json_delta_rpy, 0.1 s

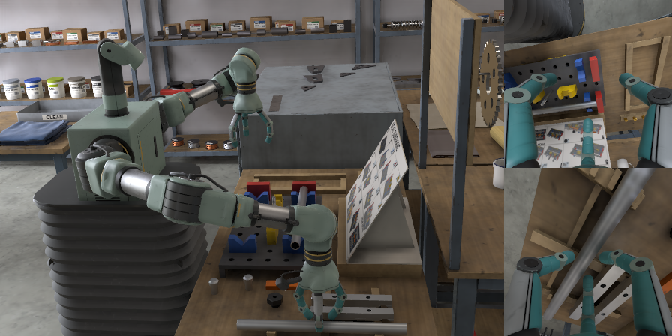R 591 -394 42, 0 0 -100, 0 100 0, 43, tips 0 -32 145, 24 14 144, -25 14 144. L 352 251 261, 0 0 -100, -34 94 0, 103, tips 0 60 147, 52 -30 146, -51 -30 147. Base. Camera 659 -1591 867, -15 92 -35, 99 14 -7

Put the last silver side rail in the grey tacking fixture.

{"right": {"position": {"x": -0.1, "y": -0.8, "z": -2.2}, "grip": 0.43}}
